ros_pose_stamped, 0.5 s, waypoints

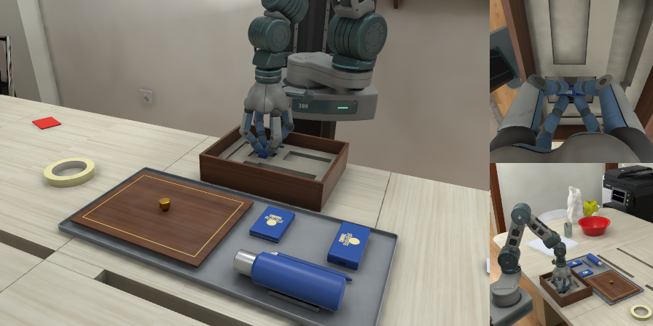R 382 -107 52, 2 1 -100, 43 -90 0, 21, tips 0 -20 156, 20 0 155, 0 19 156, -19 0 155. Base. Camera 1268 -64 465, -88 -9 -46, -11 99 1
pose: {position: {x: 0.3825, y: -0.1067, z: 0.0516}, orientation: {x: -0.975, y: -0.220, z: -0.011, w: 0.003}}
gripper: {position: 0.0206}
thumb: {thumb_x: 0.0000, thumb_y: -0.0202, thumb_z: 0.1557}
index: {index_x: 0.0199, index_y: 0.0000, index_z: 0.1555}
middle: {middle_x: 0.0000, middle_y: 0.0194, middle_z: 0.1556}
ring: {ring_x: -0.0192, ring_y: 0.0000, ring_z: 0.1552}
base: {forward: 0.0000, left: 0.0000, turn_left: 0.000}

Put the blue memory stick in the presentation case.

pose: {position: {x: 0.3820, y: -0.1068, z: 0.0418}, orientation: {x: -0.975, y: -0.220, z: -0.011, w: 0.003}}
gripper: {position: 0.0058}
thumb: {thumb_x: 0.0000, thumb_y: -0.0148, thumb_z: 0.1533}
index: {index_x: 0.0090, index_y: 0.0000, index_z: 0.1504}
middle: {middle_x: 0.0000, middle_y: 0.0100, middle_z: 0.1510}
ring: {ring_x: -0.0092, ring_y: 0.0000, ring_z: 0.1503}
